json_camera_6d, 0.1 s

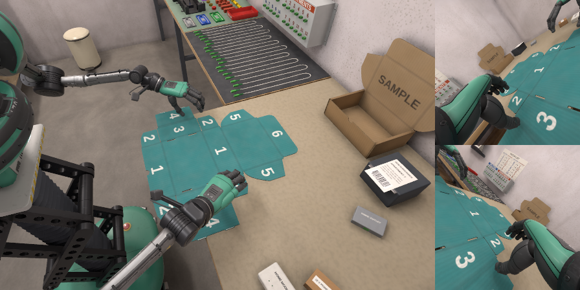R 22 131 715, 30 30 91, 52 -85 10, 70, tips 16 4 124, 21 89 126, 4 89 125, -12 90 122, -27 92 108. L -98 -127 944, 47 64 61, -85 15 51, 70, tips 15 -4 125, 21 -89 126, 4 -89 125, -12 -90 122, -28 -92 108. Base. Camera 693, -4 -65 -76
{"right": {"position": [0.022, 0.131, 0.715], "rotation": [-0.799, -0.442, 0.409, 0.521, -0.847, 0.103], "gripper": 0.070, "thumb": [0.016, 0.004, 0.124], "index": [0.021, 0.089, 0.126], "middle": [0.004, 0.089, 0.125], "ring": [-0.012, 0.090, 0.122], "little": [-0.027, 0.092, 0.108]}, "left": {"position": [-0.098, -0.127, 0.944], "rotation": [-0.233, 0.754, -0.615, -0.850, 0.150, 0.506], "gripper": 0.070, "thumb": [0.015, -0.004, 0.125], "index": [0.021, -0.089, 0.126], "middle": [0.004, -0.089, 0.125], "ring": [-0.012, -0.090, 0.122], "little": [-0.028, -0.092, 0.108]}, "base": [0.000, 0.000, 0.000]}

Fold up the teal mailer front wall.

{"right": {"position": [0.020, 0.131, 0.712], "rotation": [-0.799, -0.440, 0.410, 0.520, -0.848, 0.101], "gripper": 0.070, "thumb": [0.015, 0.004, 0.124], "index": [0.021, 0.089, 0.126], "middle": [0.004, 0.089, 0.125], "ring": [-0.012, 0.090, 0.122], "little": [-0.027, 0.092, 0.108]}, "left": {"position": [-0.101, -0.127, 0.941], "rotation": [-0.234, 0.755, -0.613, -0.848, 0.150, 0.508], "gripper": 0.070, "thumb": [0.015, -0.004, 0.125], "index": [0.021, -0.089, 0.126], "middle": [0.004, -0.089, 0.125], "ring": [-0.012, -0.090, 0.122], "little": [-0.027, -0.092, 0.108]}, "base": [0.001, 0.000, 0.000]}
